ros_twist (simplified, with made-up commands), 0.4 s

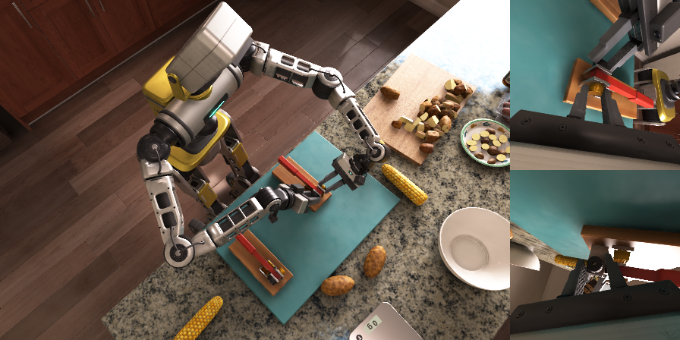R 479 -2 74, 41 64 -66, -91 19 -38, 33. L 494 57 71, -45 -62 -64, -88 17 45, 23. Base. Camera 615 -450 1191, -28 34 -90, 82 57 -4

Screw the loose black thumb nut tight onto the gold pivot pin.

right_twist: {linear: {x: -0.001, y: 0.001, z: 0.001}, angular: {x: -0.02, y: -0.12, z: 0.00}}
right_gripper: {position: 0.000}
left_twist: {linear: {x: -0.001, y: 0.000, z: 0.001}, angular: {x: 0.01, y: 0.13, z: 0.00}}
left_gripper: {position: 0.000}
cmd_vel: {linear: {x: 0.000, y: 0.000}, angular: {z: 0.000}}
